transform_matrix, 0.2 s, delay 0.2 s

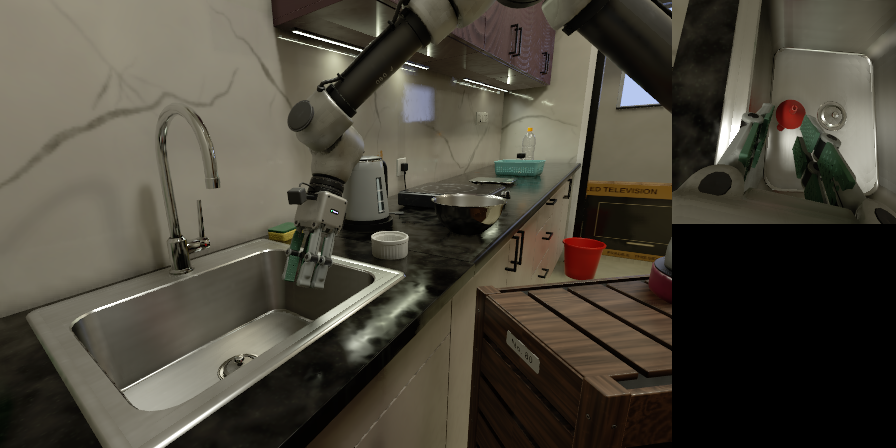R 416 550 222, -32 31 -89, 83 56 -10, 36. Camera -131 533 452, 97 -8 -25, -9 -99 -5
matrix: -0.465 0.825 -0.321 0.416 0.770 0.556 0.314 0.550 0.437 -0.101 -0.894 0.222; gripper: 0.036

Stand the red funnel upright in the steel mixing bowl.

matrix: -0.447 0.870 -0.208 0.410 0.791 0.493 0.362 0.576 0.417 -0.003 -0.909 0.143
